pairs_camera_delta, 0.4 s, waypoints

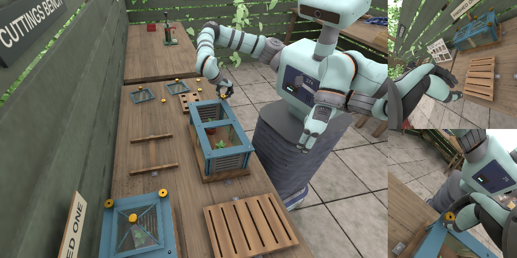R 135 -153 908, -3 65 76, 98 -14 15, 17, tips 12 25 104, 20 53 105, 5 55 105. L 292 42 528, 1 73 69, 48 -61 64, 17, tips 13 -24 105, 20 -54 105, 5 -54 105. Base. Camera 690, -1 -72 -69

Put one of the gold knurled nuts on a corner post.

R: position x=+1 y=+4 z=+4 rotation rx=+0.0 ry=-0.1 rz=+0.1 grip=-15 thumb thumb_x=+1 thumb_y=+11 thumb_z=-3 index index_x=-1 index_y=-5 index_z=-2 middle middle_x=+0 middle_y=-5 middle_z=-1 | L: position x=+0 y=+0 z=+0 rotation rx=-0.1 ry=+0.0 rz=+0.0 thumb thumb_x=+0 thumb_y=+0 thumb_z=+0 index index_x=+0 index_y=+0 index_z=+0 middle middle_x=+0 middle_y=+0 middle_z=+0 | base forward=+0 left=+0 turn_left=+0.0
